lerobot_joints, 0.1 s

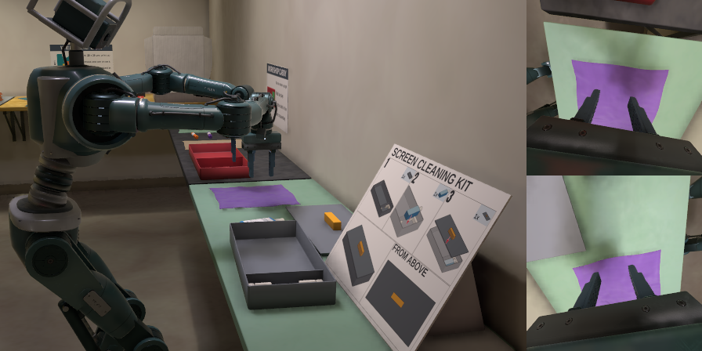R joints 87 22 -87 78 87 -91 -22, 529 -89 112, 0 0 -100, -98 21 0, 50. L joints 96 22 -103 70 -81 82 -63, 561 122 114, 0 0 -100, 94 -34 0, 50. Torso joints 358. Base. Camera -218 -1714 532, 41 88 -23, 91 -42 0
{"right_j1.pos": 86.7, "right_j2.pos": 22.1, "right_j3.pos": -87.3, "right_j4.pos": 78.1, "right_j5.pos": 86.8, "right_j6.pos": -90.7, "right_j7.pos": -21.8, "right_grip.pos": 45, "left_j1.pos": 96.2, "left_j2.pos": 21.8, "left_j3.pos": -103.0, "left_j4.pos": 70.0, "left_j5.pos": -80.8, "left_j6.pos": 82.2, "left_j7.pos": -63.2, "left_grip.pos": 46, "t1.pos": 357.6, "forward.pos": 0.0, "left.pos": 0.0, "turn_left.pos": 0.0}

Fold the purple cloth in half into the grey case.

{"right_j1.pos": 84.9, "right_j2.pos": 17.8, "right_j3.pos": -87.9, "right_j4.pos": 74.0, "right_j5.pos": 85.1, "right_j6.pos": -88.9, "right_j7.pos": -21.6, "right_grip.pos": 45, "left_j1.pos": 92.8, "left_j2.pos": 20.8, "left_j3.pos": -104.0, "left_j4.pos": 64.4, "left_j5.pos": -82.2, "left_j6.pos": 79.5, "left_j7.pos": -61.8, "left_grip.pos": 46, "t1.pos": 357.6, "forward.pos": -0.2, "left.pos": 0.3, "turn_left.pos": 0.0}
